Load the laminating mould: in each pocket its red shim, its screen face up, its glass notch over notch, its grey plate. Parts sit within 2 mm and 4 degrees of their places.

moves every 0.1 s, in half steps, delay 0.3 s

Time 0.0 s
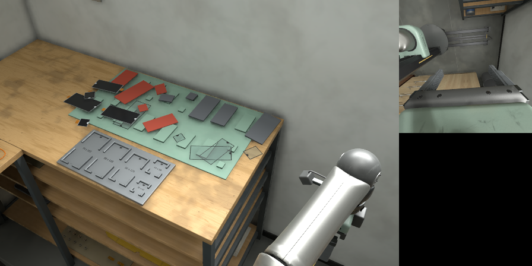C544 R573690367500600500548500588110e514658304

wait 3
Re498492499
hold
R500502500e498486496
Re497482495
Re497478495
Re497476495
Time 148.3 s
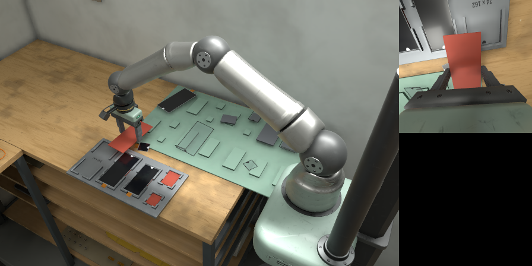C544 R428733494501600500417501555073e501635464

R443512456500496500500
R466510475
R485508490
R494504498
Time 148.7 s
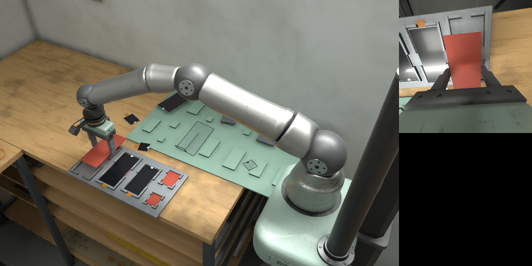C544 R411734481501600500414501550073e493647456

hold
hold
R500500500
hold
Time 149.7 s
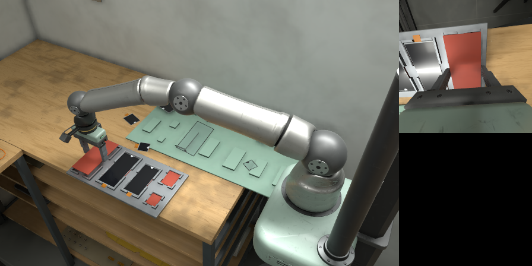C544 R406738477501600500413501550073e489655453

R500508500500500500505
R500510500
R500508500500500497510
R500508500500500497506
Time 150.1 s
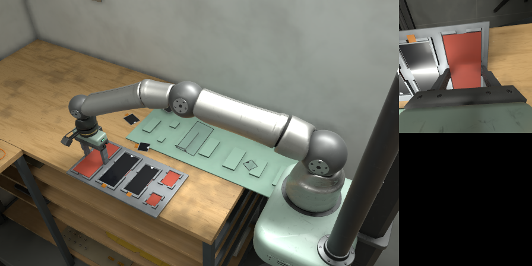C544 R406740477500600500413500550074e489656453

hold
hold
hold
hold
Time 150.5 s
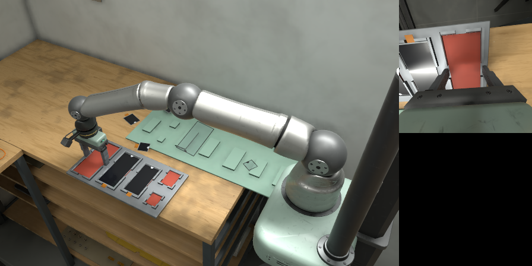C544 R406741477501600500413501549080e489658453

R503484503
R510468510
R531462538500502500500
R553468567500504500500
R569480586499506502500
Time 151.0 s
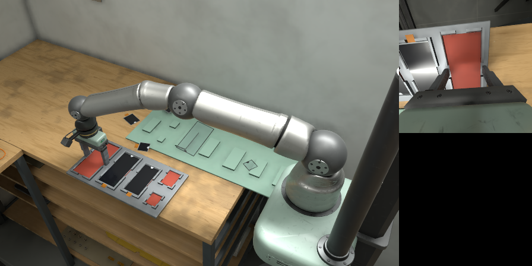C544 R406739478501600500413501549080e489655454

R576492594499508502503
R578498598500508500500
R578498598500508500500
R580498597500510500500
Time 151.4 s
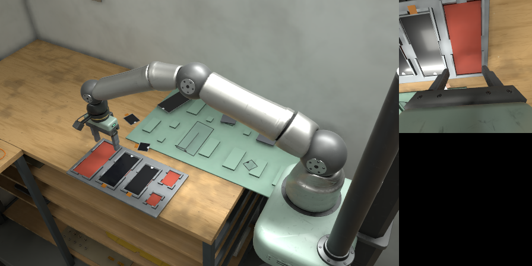C544 R419733493500600500415500553080e499642465

R580496597501510498500
R578498598501508498500
R578498598500508500500
R579498599500510500500
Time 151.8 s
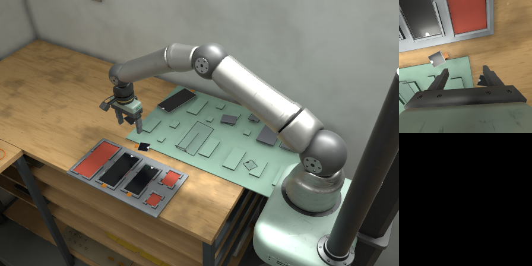C544 R437733515500600500419500559083e509637476

R578498598500510500500
R578498598500508500500
R576498594500508500500
R563498578500508500500
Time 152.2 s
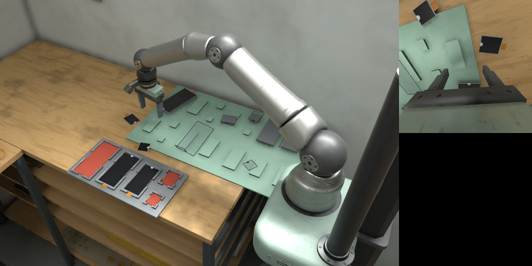C544 R452732534500600500423500563083e517637483

R548500558500506500500
R529500537
R515500520
hold
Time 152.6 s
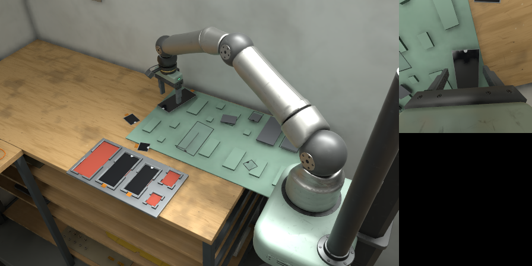C544 R468732554500600500427500568083e525641492

R502500501
hold
hold
hold
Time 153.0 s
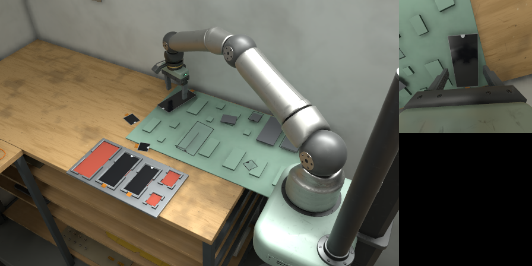C544 R473732560500600500428500569083e528644494

R500518500
R498536499
R497538500
R500528500
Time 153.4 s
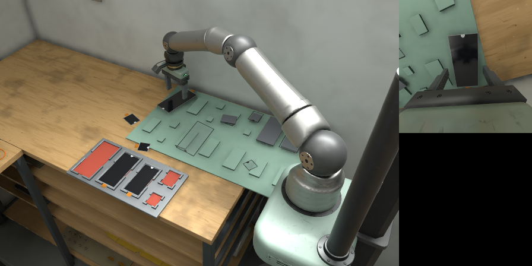C544 R473732560500600500428500569083e528644494

R500520500
R500512500
R500506500
hold
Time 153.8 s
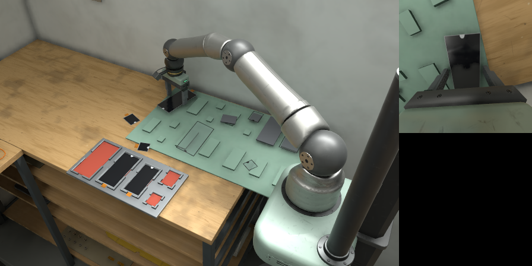C544 R473740560500600500428500569083e527648495

R500500500500500500488
hold
hold
R500500500500500500496
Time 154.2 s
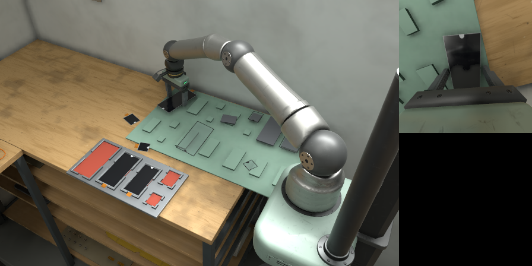C544 R473741560500600500428500569083e527649495

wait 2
R498484496
R492468488500504500500
R471464466500524500500
R450472441500546500500
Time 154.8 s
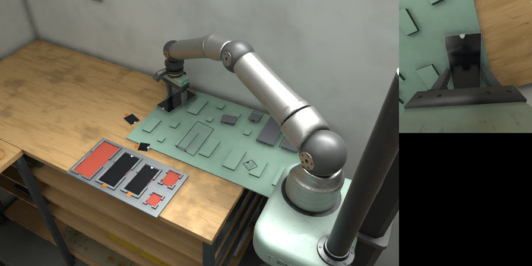C544 R473740560500600500428500569073e527649495

R437484422501568498500
R433494414501584498500
R431500414500592500500
R431498414499594502500
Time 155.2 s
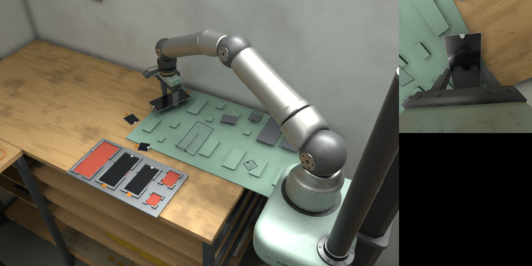C544 R463733548500600500454500589073e521639488

R431500414497594500500
R431500414498594499500
R429500413500594500500
R430498411500594500500
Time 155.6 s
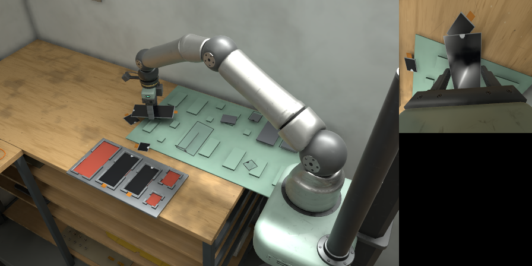C544 R449733531500600500515500599073e512636479

R431500414500594500500
R432502416500594500500
R431500414500594500500
R431500414500592500500
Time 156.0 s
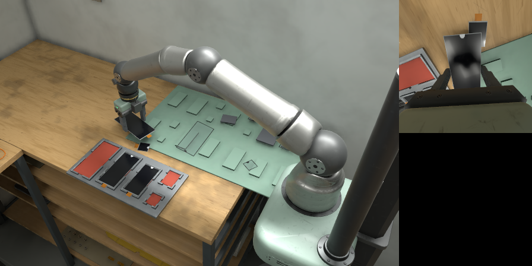C544 R433733511500600499577500564073e501637465

R429500416500592500500
R435500418500590500500
R445506431502570501500
R460510448502546501500
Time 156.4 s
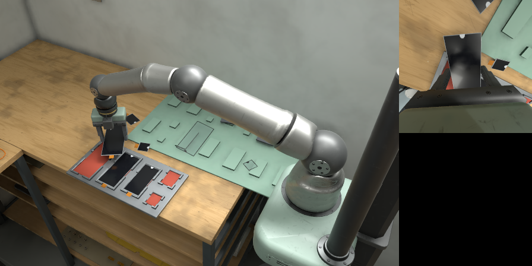C544 R416733490500600500599500488073e490644448

R475510471499524502500
R489508488
R497504497
R498502499500500500500
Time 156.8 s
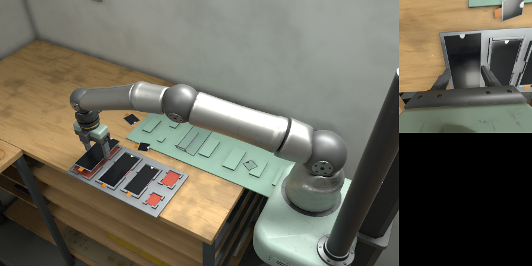C544 R407735478500600500588500452073e486651442

hold
R500500500
R500498500500502500500
hold
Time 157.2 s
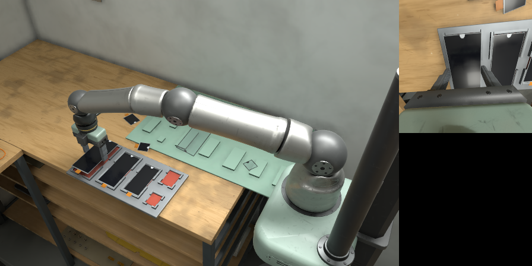C544 R406736477499600500587500451073e486653442

hold
R500514500
R501526498
R501524498
R500516500
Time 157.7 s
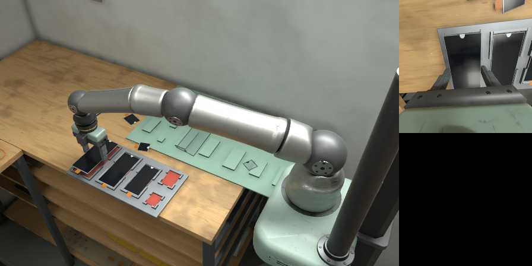C544 R406736477499600500587500450073e486653442

hold
R502504501500500500510
R500502500500502500507
hold
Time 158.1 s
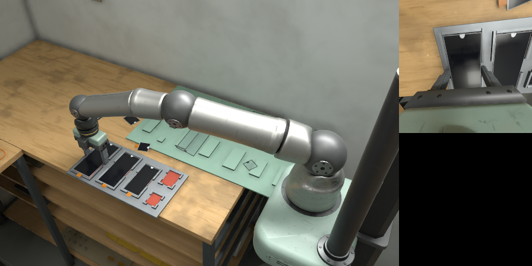C544 R406740477499600500587500451073e485656442

R499500502
hold
hold
hold
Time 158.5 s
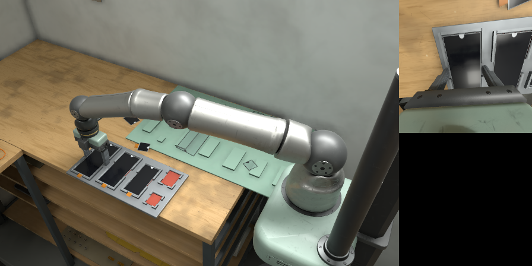C544 R406741477500600500587500450080e485656442

R502484501
R505470512500496500495
R518466541503482500500
R533474574504466498490
R542484597507448498500
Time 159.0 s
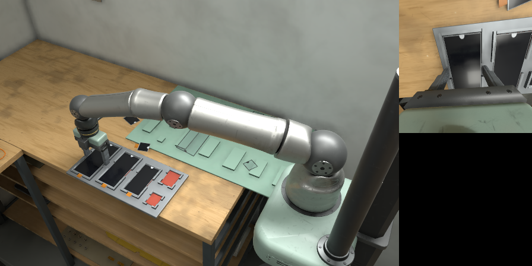C544 R406739477500600500587500450080e485655442

R545498609507432498492
R545502612508426499500
R546504613510424500496
R543502608510424500500
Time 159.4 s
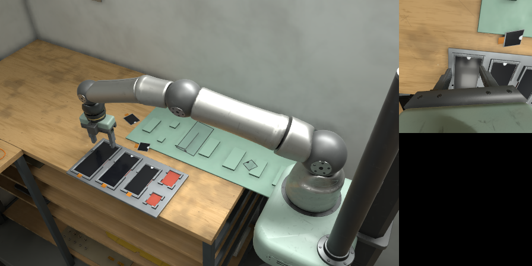C544 R414734495500600504598501480058e490650452

R541504604509428502500
R535502586506442502500
R526500566506456502500
R512502539503472503500
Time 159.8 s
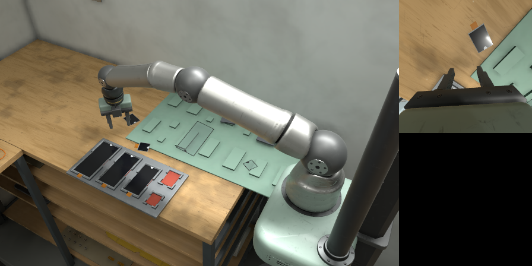C544 R422734517497600509595500531054e495649461

R506500518502486501500
R503500505
R503500503
hold
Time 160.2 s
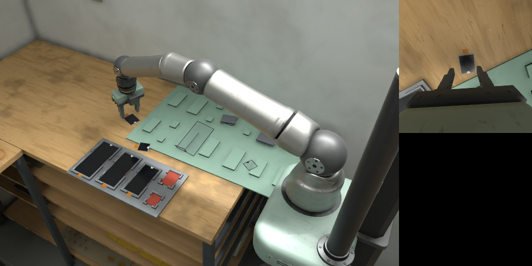C544 R428735532491599510578501563054e500650471

R500500500500500500500
hold
hold
R497518503500498500500
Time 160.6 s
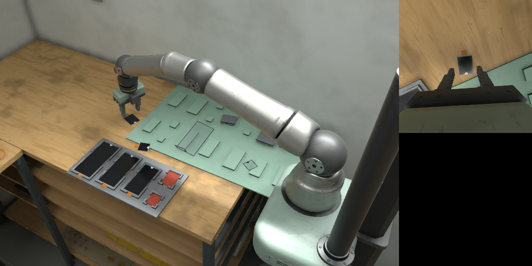C544 R429735533491599511577500564054e501650471

R496534505
R496538505
R496528505500498500500
R497520503
R499514502
